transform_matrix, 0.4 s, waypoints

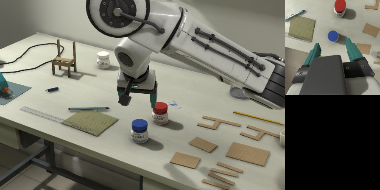R 447 288 152, 18 44 -88, 92 -38 0, 74. Camera 152 -842 783, 23 85 -47, 97 -25 2
matrix: 0.335 0.925 0.180 0.447 0.811 -0.380 0.444 0.288 0.479 -0.003 -0.878 0.152; gripper: 0.074

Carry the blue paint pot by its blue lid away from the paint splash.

done
